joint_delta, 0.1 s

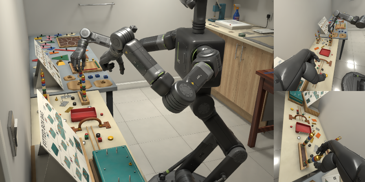R joints 67 31 -17 41 64 -93 -66, 607 -368 184, 0 0 -100, 51 86 0, 26, tips 15 26 125, 24 67 125, 6 68 125, -10 40 66, -22 40 59. L joints 75 52 -39 99 103 -91 15, 431 202 375, -27 -28 -92, -76 65 2, 29, tips 15 -16 124, 15 -78 125, 6 -44 74, -10 -41 66, -22 -39 59. Torso joints 344. Base. Camera 525 1438 826, -14 -90 -41, -99 15 1

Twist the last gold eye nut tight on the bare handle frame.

R497502501506500501506490t500506499i500495500m501497500r500500500l500500500 L500500500500500500500501t500500500i500500500m500500500r500500500l500500500 B500500500
